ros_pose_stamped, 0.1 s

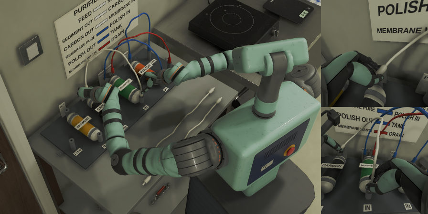R 534 87 110, 10 56 -82, 99 -17 0, 11, tips 13 28 105, 18 52 105, 4 51 106. L 671 267 85, 55 -32 -77, -55 -84 -5, 6, tips 16 -31 103, 19 -52 105, 3 -46 104. Base. Camera -406 698 1411, 50 -37 -78, -58 -81 2
right_pose: {position: {x: 0.5339, y: 0.0871, z: 0.1096}, orientation: {x: -0.729, y: -0.615, z: -0.229, w: 0.193}}
right_gripper: {position: 0.0114}
right_thumb: {thumb_x: 0.0125, thumb_y: 0.0276, thumb_z: 0.1046}
right_index: {index_x: 0.0175, index_y: 0.0517, index_z: 0.1048}
right_middle: {middle_x: 0.0037, middle_y: 0.0515, middle_z: 0.1055}
left_pose: {position: {x: 0.6712, y: 0.2674, z: 0.0846}, orientation: {x: 0.899, y: -0.276, z: 0.332, w: 0.076}}
left_gripper: {position: 0.0063}
left_thumb: {thumb_x: 0.0161, thumb_y: -0.0305, thumb_z: 0.1034}
left_index: {index_x: 0.0195, index_y: -0.0523, index_z: 0.1052}
left_middle: {middle_x: 0.0030, middle_y: -0.0465, middle_z: 0.1045}
base: {forward: 0.0000, left: 0.0000, turn_left: 0.000}

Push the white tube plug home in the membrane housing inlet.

right_pose: {position: {x: 0.5341, y: 0.0873, z: 0.1090}, orientation: {x: -0.729, y: -0.615, z: -0.229, w: 0.193}}
right_gripper: {position: 0.0042}
right_thumb: {thumb_x: 0.0126, thumb_y: 0.0325, thumb_z: 0.1046}
right_index: {index_x: 0.0175, index_y: 0.0488, index_z: 0.1058}
right_middle: {middle_x: 0.0037, middle_y: 0.0485, middle_z: 0.1055}
left_pose: {position: {x: 0.6712, y: 0.2681, z: 0.0826}, orientation: {x: 0.899, y: -0.275, z: 0.331, w: 0.076}}
left_gripper: {position: 0.0000}
left_thumb: {thumb_x: 0.0159, thumb_y: -0.0531, thumb_z: 0.0929}
left_index: {index_x: 0.0171, index_y: -0.0354, index_z: 0.0984}
left_middle: {middle_x: 0.0035, middle_y: -0.0402, middle_z: 0.1017}
base: {forward: -0.0001, left: 0.0002, turn_left: 0.000}
